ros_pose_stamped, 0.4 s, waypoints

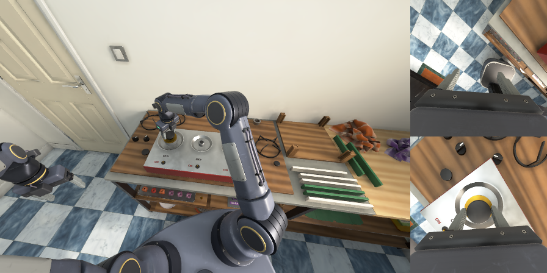R 594 5 986, 16 11 -98, 57 -82 0, 57. L 384 410 1023, 0 -1 -100, 18 -98 1, 88. Base. Head -18 49. Camera 47 -23 1545, 62 -21 -75, -32 -95 0
right_pose: {position: {x: 0.5935, y: 0.0046, z: 0.9863}, orientation: {x: -0.950, y: -0.295, z: -0.094, w: 0.029}}
right_gripper: {position: 0.0570}
left_pose: {position: {x: 0.3843, y: 0.4100, z: 1.0235}, orientation: {x: 0.996, y: 0.091, z: -0.001, w: 0.003}}
left_gripper: {position: 0.0883}
base: {forward: 0.0000, left: 0.0000, turn_left: 0.000}
head: {pan: -0.322, tilt: 0.852}

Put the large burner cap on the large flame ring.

right_pose: {position: {x: 0.5933, y: 0.0049, z: 0.9740}, orientation: {x: -0.951, y: -0.291, z: -0.098, w: 0.032}}
right_gripper: {position: 0.0472}
left_pose: {position: {x: 0.3843, y: 0.4099, z: 1.0235}, orientation: {x: 0.995, y: 0.098, z: 0.001, w: 0.002}}
base: {forward: -0.0001, left: 0.0001, turn_left: 0.000}
head: {pan: -0.320, tilt: 0.851}
